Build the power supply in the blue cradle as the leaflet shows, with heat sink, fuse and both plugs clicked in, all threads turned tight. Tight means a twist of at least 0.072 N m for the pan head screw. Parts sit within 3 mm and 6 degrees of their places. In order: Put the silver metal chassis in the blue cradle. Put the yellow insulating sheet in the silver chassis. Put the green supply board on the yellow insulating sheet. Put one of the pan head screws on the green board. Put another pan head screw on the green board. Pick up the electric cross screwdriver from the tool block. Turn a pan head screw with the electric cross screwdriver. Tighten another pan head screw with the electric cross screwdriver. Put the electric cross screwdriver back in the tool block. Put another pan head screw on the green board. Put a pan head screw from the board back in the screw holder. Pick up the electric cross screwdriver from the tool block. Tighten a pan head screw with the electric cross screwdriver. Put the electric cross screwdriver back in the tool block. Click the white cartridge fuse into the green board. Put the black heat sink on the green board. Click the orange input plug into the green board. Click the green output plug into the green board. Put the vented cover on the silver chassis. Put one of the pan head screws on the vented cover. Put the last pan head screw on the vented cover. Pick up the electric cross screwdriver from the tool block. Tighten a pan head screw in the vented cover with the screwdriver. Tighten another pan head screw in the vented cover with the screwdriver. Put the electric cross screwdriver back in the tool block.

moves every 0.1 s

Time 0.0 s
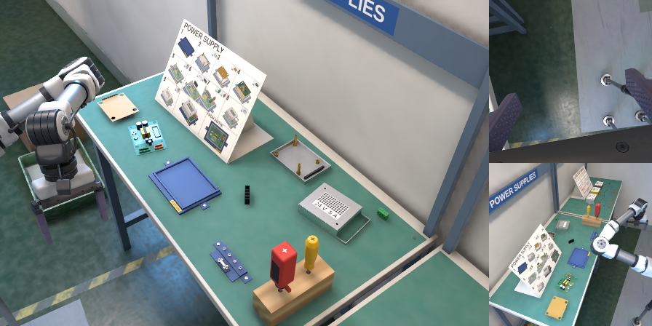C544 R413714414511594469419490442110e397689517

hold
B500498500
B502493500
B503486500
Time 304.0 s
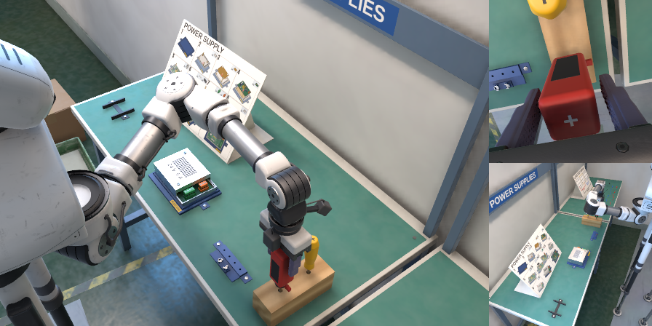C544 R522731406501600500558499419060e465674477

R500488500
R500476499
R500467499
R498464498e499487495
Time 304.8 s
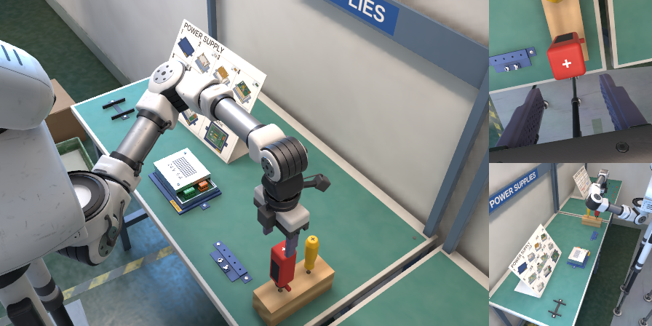C544 R518709403502600500558499419060e462664475

R492488495
R497496498
hold
hold
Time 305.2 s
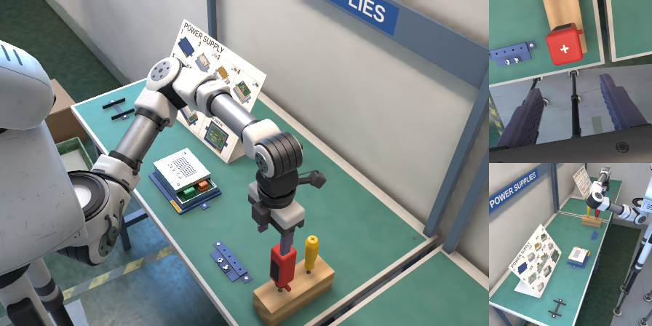C544 R516706402501600500558499419060e462662474

hold
hold
hold
hold
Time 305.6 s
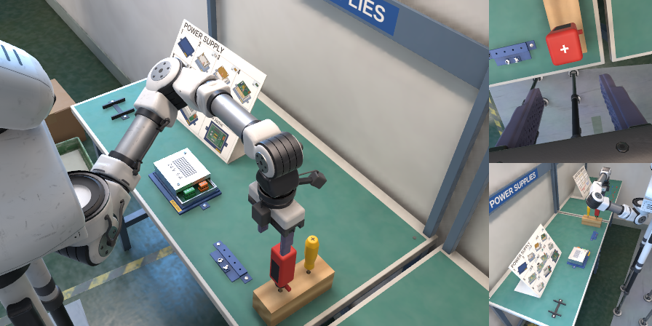C544 R516706402501600500558499419060e462662474

hold
hold
hold
hold
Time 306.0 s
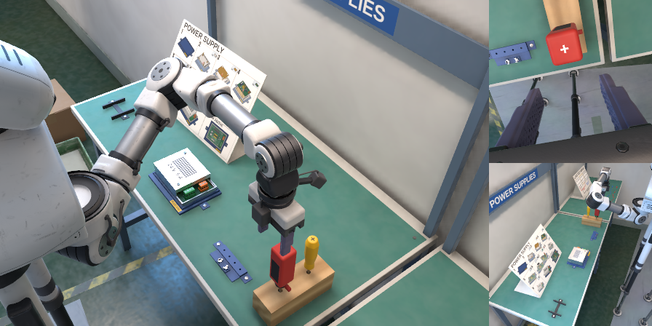C544 R516706402501600500558499419060e462662474

done
